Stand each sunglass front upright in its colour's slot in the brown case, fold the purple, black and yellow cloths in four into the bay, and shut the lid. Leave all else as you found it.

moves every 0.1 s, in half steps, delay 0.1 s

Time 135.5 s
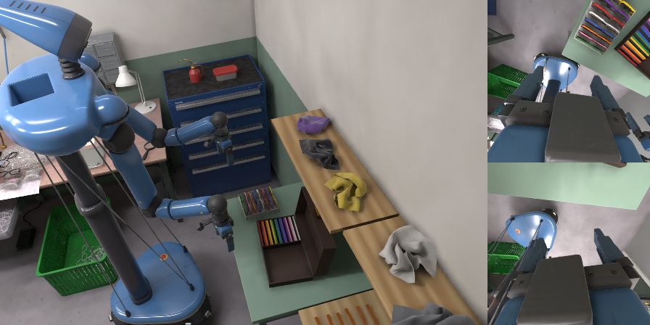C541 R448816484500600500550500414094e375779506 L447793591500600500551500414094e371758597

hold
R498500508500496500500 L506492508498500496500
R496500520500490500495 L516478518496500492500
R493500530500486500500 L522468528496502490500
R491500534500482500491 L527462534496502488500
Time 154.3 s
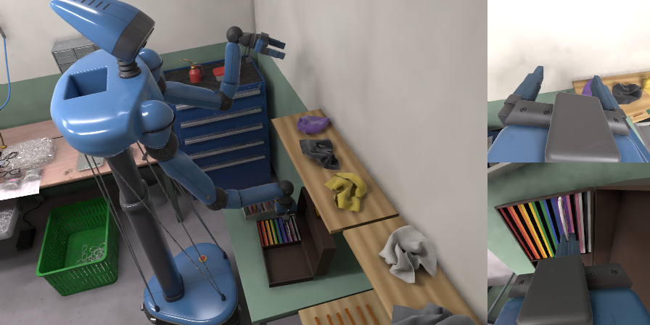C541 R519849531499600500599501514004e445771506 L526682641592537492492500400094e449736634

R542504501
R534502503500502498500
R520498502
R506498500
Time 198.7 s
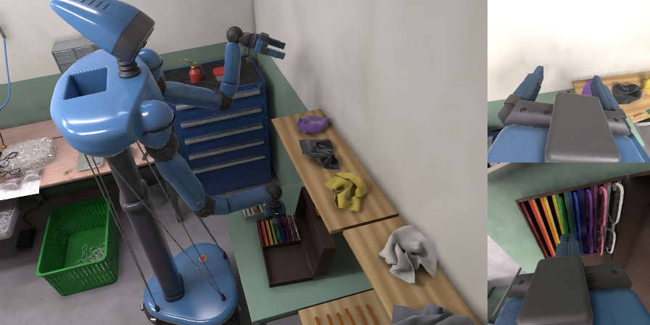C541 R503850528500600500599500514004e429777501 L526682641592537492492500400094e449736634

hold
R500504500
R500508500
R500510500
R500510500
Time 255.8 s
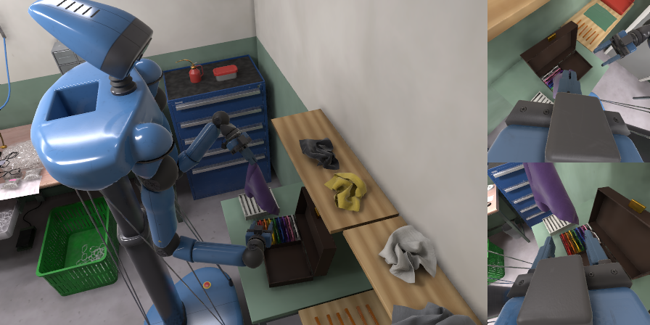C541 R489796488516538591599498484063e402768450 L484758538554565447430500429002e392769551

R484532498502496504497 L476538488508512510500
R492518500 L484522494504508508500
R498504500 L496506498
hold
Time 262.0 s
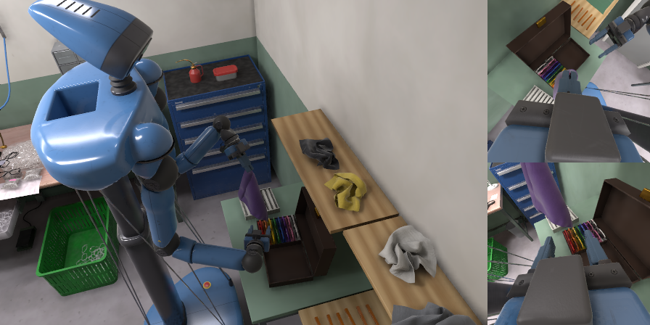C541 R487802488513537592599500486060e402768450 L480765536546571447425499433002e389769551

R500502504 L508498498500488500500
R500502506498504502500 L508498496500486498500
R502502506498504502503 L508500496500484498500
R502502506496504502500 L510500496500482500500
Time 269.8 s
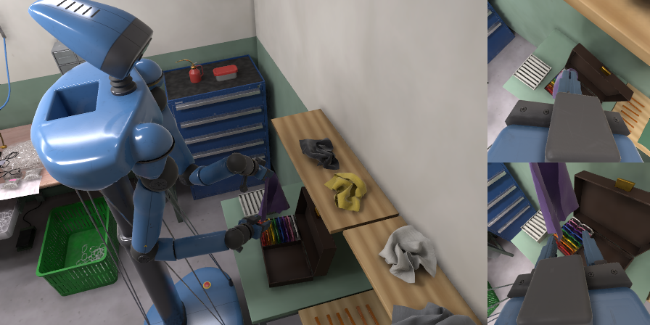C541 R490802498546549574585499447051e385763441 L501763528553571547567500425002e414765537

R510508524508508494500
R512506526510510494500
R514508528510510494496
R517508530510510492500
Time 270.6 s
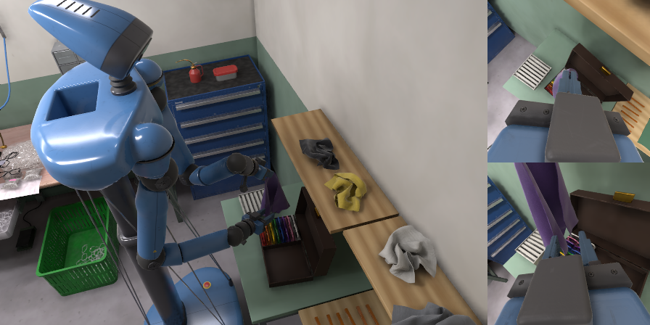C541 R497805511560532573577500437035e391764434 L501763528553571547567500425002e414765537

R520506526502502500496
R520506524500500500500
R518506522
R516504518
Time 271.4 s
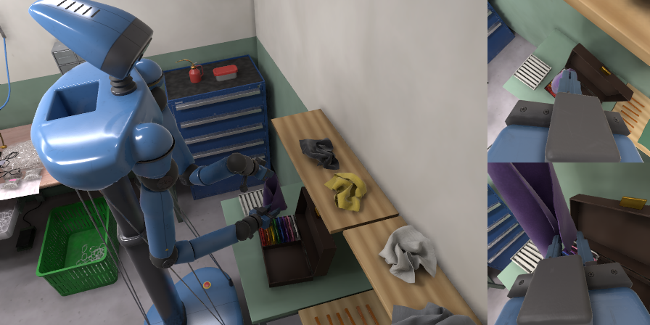C541 R504808519561531573577500436031e402767437 L501764528553571547567500425002e414765537

R500500500500500500503
R500500500500500500503
R500500500500500500496
hold
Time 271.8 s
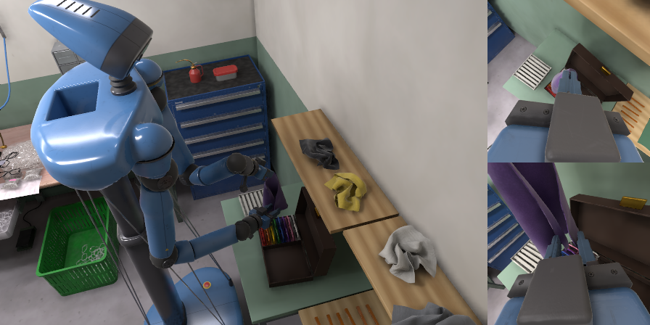C541 R504808519561531573577500436034e402767437 L501763528553571547567500425002e414765537

hold
hold
hold
hold
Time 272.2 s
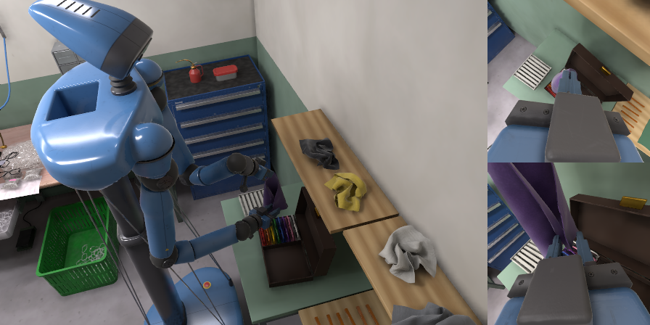C541 R504808519561531573577500436030e402767437 L501763528553571547567500425002e414765537

hold
hold
hold
hold
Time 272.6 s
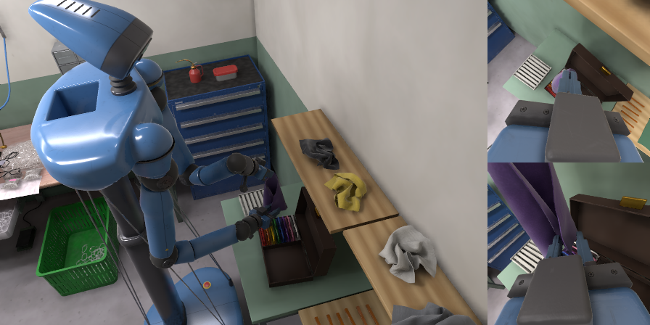C541 R504808519561531573577500436030e402767437 L501763528553571547567500425002e414765537

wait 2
R496498496500500500496
R492498492500500500492
R492500490
R492500490
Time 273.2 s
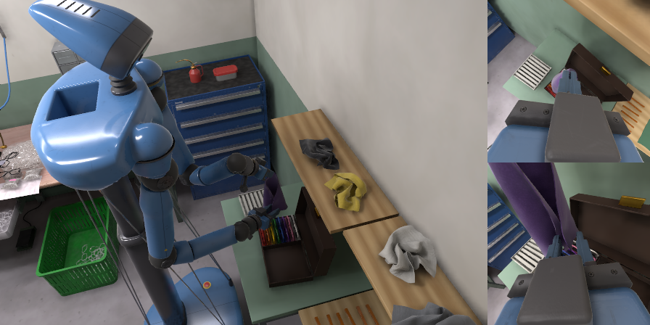C541 R503808518561531573577500436029e400767437 L501763528553571547567500425002e414765537

hold
hold
hold
R500498500500500500478
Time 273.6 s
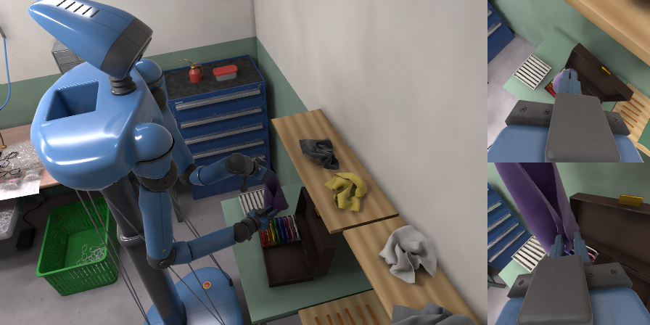C541 R502808517561531573577500436022e399767436 L501763528553571547567500425002e414765537

hold
R500500500
hold
hold
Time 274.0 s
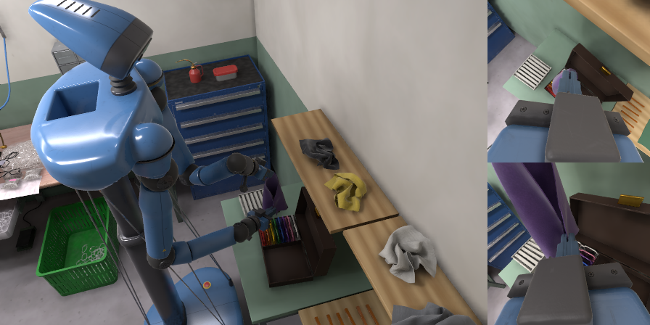C541 R502808517561531573577500436002e399767436 L501763528553571547567500425002e414765537

hold
hold
hold
hold
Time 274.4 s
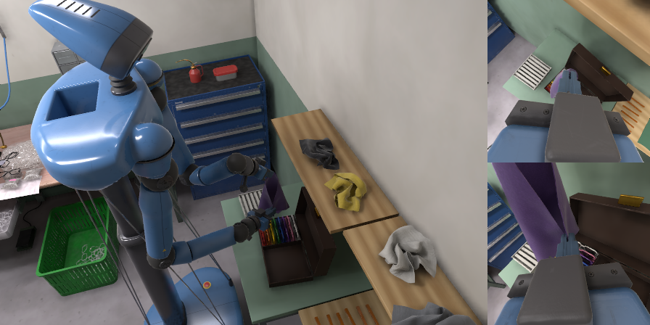C541 R502808517561531573577500436002e399767436 L501763528553571547567500425002e414765537

hold
hold
hold
hold
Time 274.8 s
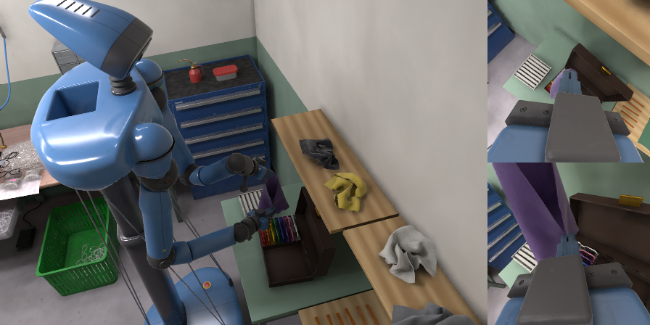C541 R502808517561531573577500436002e399767436 L501763528553571547567500425002e414765537

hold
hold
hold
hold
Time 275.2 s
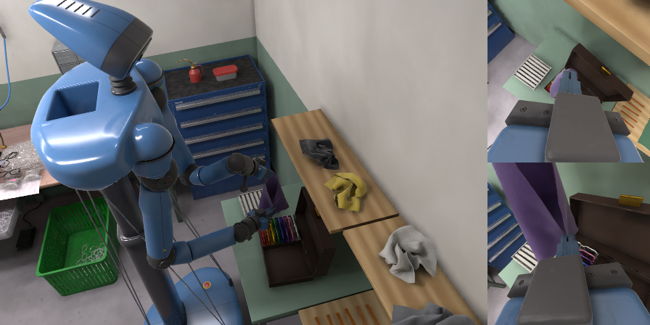C541 R502808517561531573577500436002e399767436 L501763528553571547567500425002e414765537

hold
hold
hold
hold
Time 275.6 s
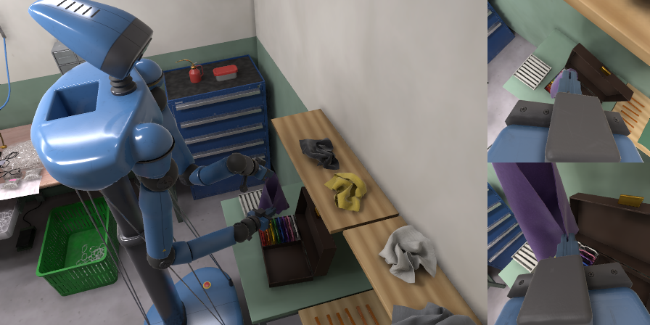C541 R502808517561531573577500436002e399767436 L501763528553571547567500425002e414765537

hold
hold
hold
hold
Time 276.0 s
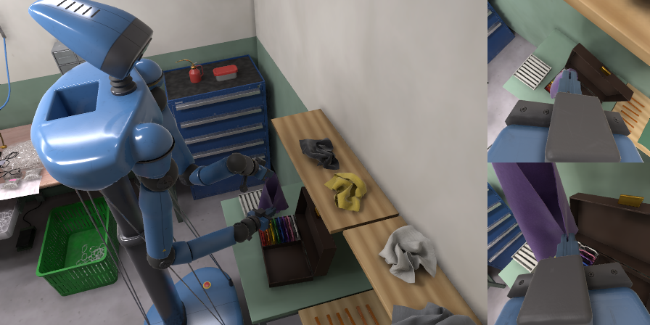C541 R502808517561531573577500436002e399767436 L501763528553571547567500425002e414765537

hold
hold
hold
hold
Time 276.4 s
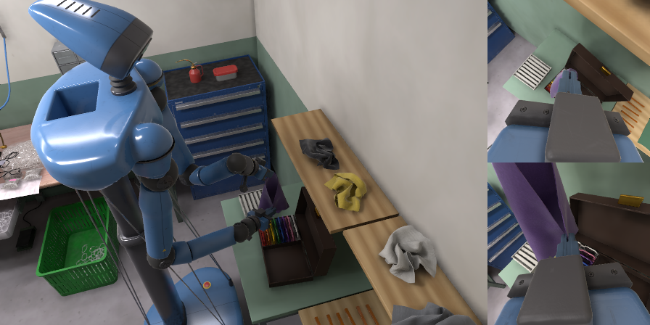C541 R502808517561531573577500436002e399767436 L501763528553571547567500425002e414765537

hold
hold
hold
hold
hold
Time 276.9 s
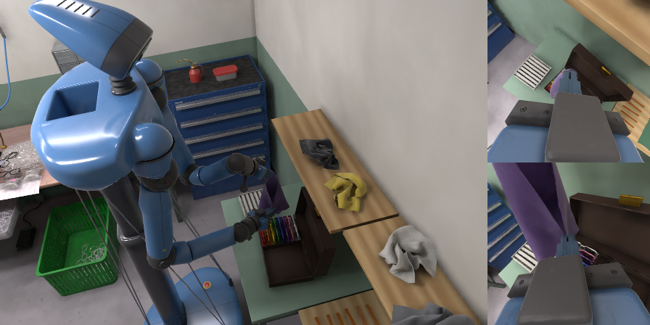C541 R502808517561531573577500436002e399767436 L501763528553571547567500425002e414765537

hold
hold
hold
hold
R498496498498498500500 L496498502502506502500
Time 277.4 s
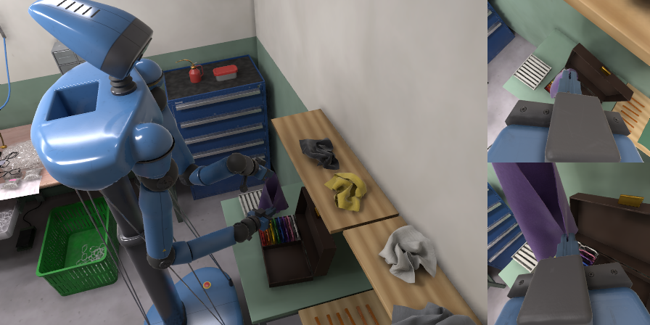C541 R502808517561531573577500436002e399767436 L501763528553571547567500425002e414765537

R496494494494496500500 L494496504502512502500
R494492492492494500500 L492496506502514500500
R492492494492494498500 L490496506504516502500
R492492492492492498500 L488496506504518502500
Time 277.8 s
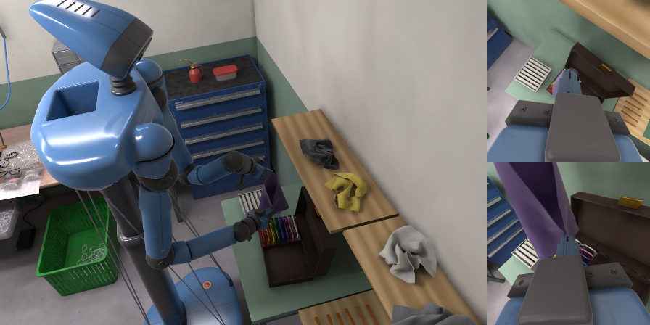C541 R501806516558534574579496439002e398766436 L499763529556571542558502419002e411766539

R492492490492492500500 L488498504502520502500
R492492490492492500500 L486498506504520502500
R492492490490492500500 L486498506504522502500
R490490488490490500500 L484500508504524502500
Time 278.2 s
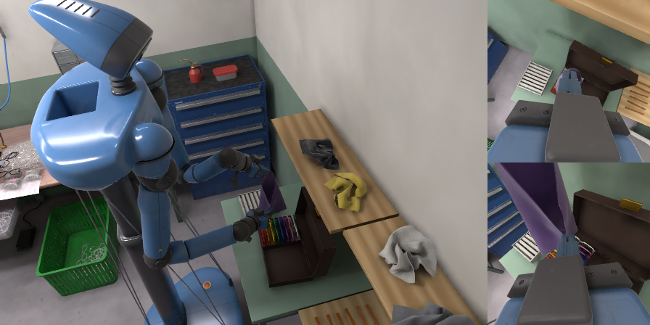C541 R499804513554539575583493444002e396766437 L496762530561571535544505410002e405768543

R490490488490490498500 L484502508504524502500
R490492486488490498500 L482504508504526502500
R488492486488490500500 L482504508506526502500
R488490486488490500500 L482504508506526504500
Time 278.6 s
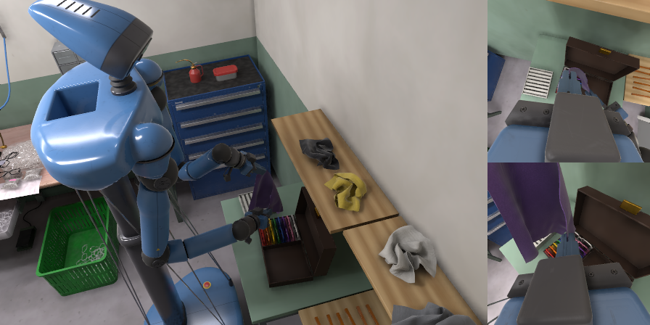C541 R497803511549545575586488451002e395766437 L493763532566571526528509404002e399769547

R488490486488488498500 L482506508504528504500
R488490484488488498500 L482508508504530502500
R488490484488488500500 L480510508506530502500
R488488484486488500500 L478510510506528502500
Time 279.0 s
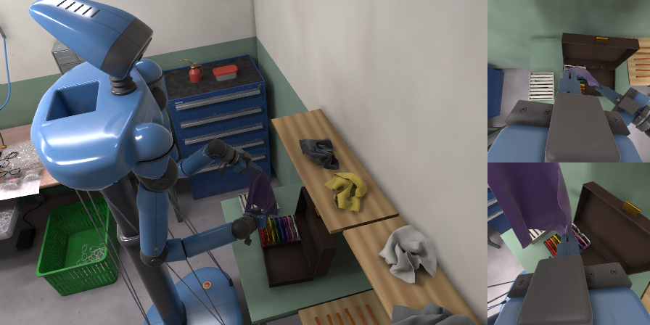C541 R494801507543551574590483460002e393765438 L489765534568572514506513401002e391769552

R488488484486488500500 L478510510504528504500
R488488484488488500500 L480512508504530504500
R488488484488488498500 L480516506506532502500
R488486486486488498500 L480516506506532502500
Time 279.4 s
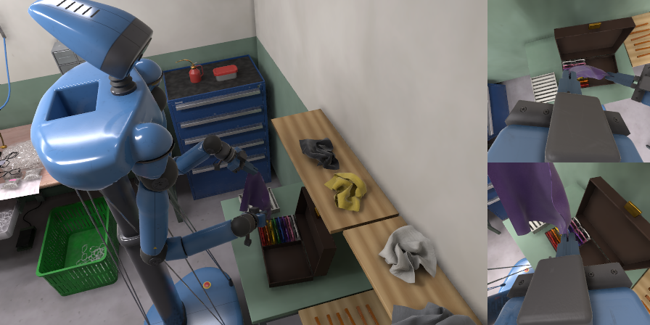C541 R491798503536559573593480470002e393765440 L485767536568573501483517403002e382769554

R486486486486488500500 L480516508506530504500
R486486486486488500500 L480516506506530504500
R488488486486488500500 L480516506506530502500
R488488488486488500500 L480516504506530502500
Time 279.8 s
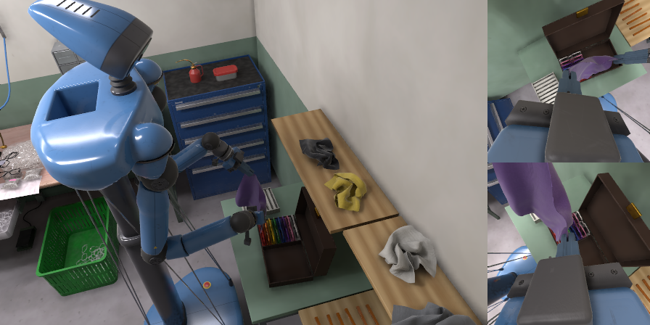C541 R488795500530566569595477481002e393766441 L480771537565575488460521410002e374767554

R486486488488488498500 L480518504504530504500
R486486490488488498500 L482518502504530504500
R486488490488488500500 L482518502506530504500
R486488492486488500500 L482518502506528504500
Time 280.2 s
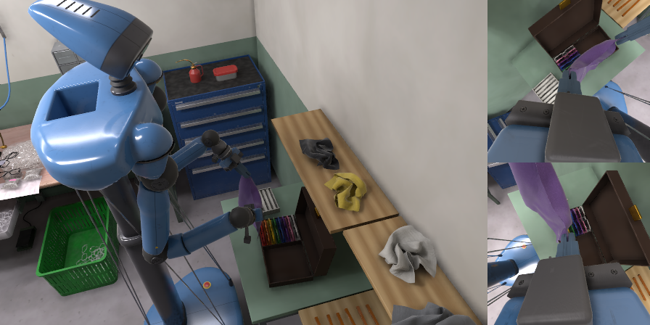C541 R485792497524573564596475493002e395766441 L475776538559577475438523425002e370767551

R488486492488488500500 L484518500506528504500
R488488492488488500500 L484518500506528504500
R488490492488490500500 L484516500504526502500
R488490494488490500500 L484516500504526502500
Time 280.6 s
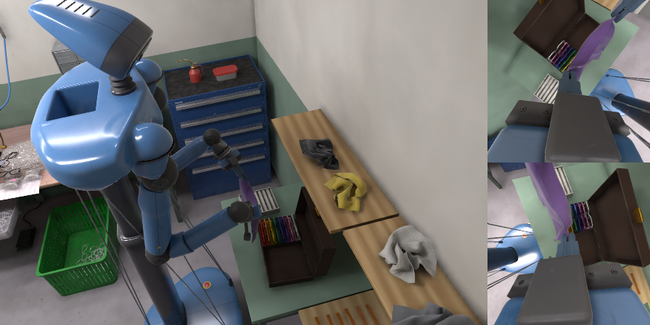C541 R482789496519578559597474503002e397767441 L472779538552579468425524438002e370767549

R488490496490490500500 L484514498504526504500
R488492496490490500500 L488512498504524504500
R488492496490490498500 L488514498504522502500
R490492496490490498500 L488512498504522502500
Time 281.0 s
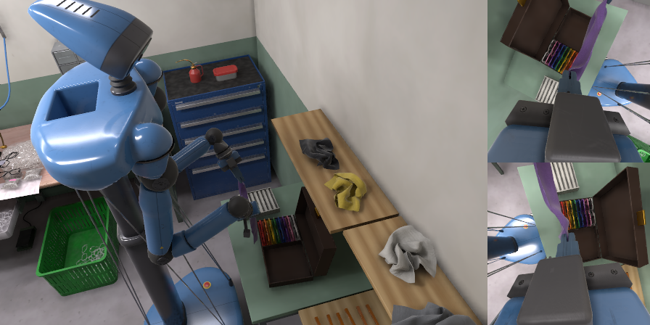C541 R480787495515583554596474512002e399767441 L469782538543581461414524455002e371767548

R490494496492492500500 L488510498504520502500
R490494498492494500500 L490510498504518502500
R490494498492492500500 L490510498504518502500
R490494498494492500500 L490508498504516502500
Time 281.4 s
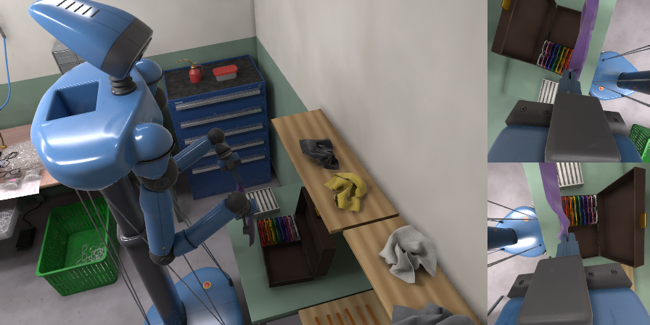C541 R477786494512587548595475521002e401767441 L466785537535583457408524470002e373767547

R494496498494494500500 L492506498502514502500
hold
hold
R498500500
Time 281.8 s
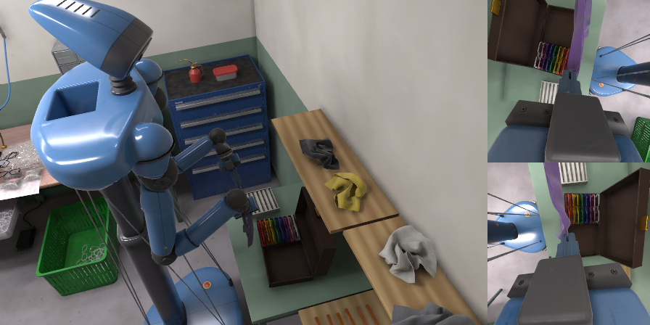C541 R476785494511588546594476524002e402768441 L465786537532584456406523476002e374768548

hold
hold
hold
hold
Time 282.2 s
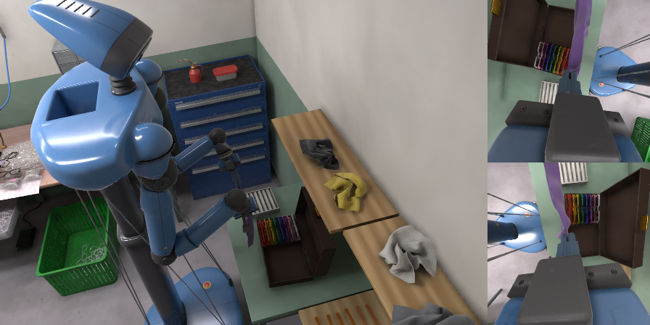C541 R476785494511588546594476524002e402768441 L465786537532584456406523476002e374768548

hold
hold
hold
hold
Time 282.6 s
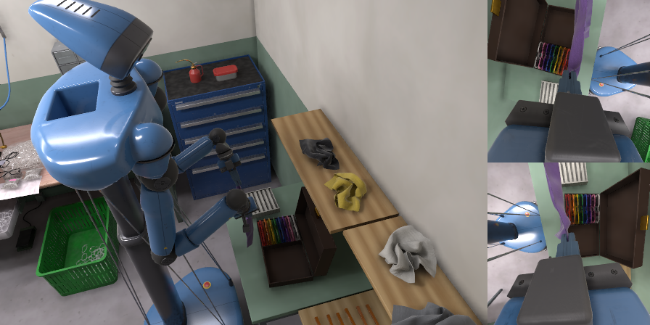C541 R476785494511588546594476524002e402768441 L465786537532584456406523476002e374768548

hold
hold
hold
hold
R488502496 L488504496
